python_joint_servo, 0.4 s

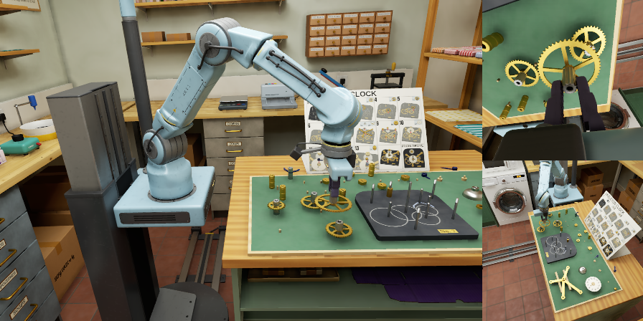R joints 37 36 11 89 -26 66 -40, 542 -270 118, -1 0 -100, -2 -100 0, 17. Torso joints 521. Base. Camera 363 -967 482, -6 92 -38, 100 4 -5
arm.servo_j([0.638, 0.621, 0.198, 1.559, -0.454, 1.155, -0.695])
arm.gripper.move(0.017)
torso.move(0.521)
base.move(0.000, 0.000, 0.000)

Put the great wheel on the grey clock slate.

arm.servo_j([0.500, 0.823, 0.169, 1.142, -0.534, 1.408, -0.703])
arm.gripper.move(0.000)
